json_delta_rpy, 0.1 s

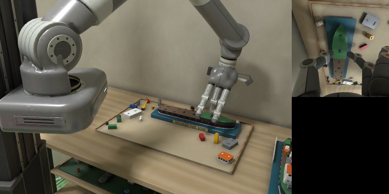R 543 373 100, -11 5 -99, -44 -90 1, 41, tips 0 -33 176, 30 122 159, 0 31 178, -30 123 158. Base. Camera 332 -660 567, -6 92 -39, 100 7 1

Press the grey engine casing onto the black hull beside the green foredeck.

{"arm": {"position": {"x": 0.8, "y": -5.9, "z": -0.1}, "rotation": {"roll": -0.1, "pitch": -0.7, "yaw": 3.0}, "grip": 0.17, "thumb": {"thumb_x": 0.0, "thumb_y": 7.0, "thumb_z": 0.0}, "middle": {"middle_x": 0.0, "middle_y": -7.0, "middle_z": 0.0}, "ring": {"ring_x": 0.0, "ring_y": 0.9, "ring_z": -0.7}}}
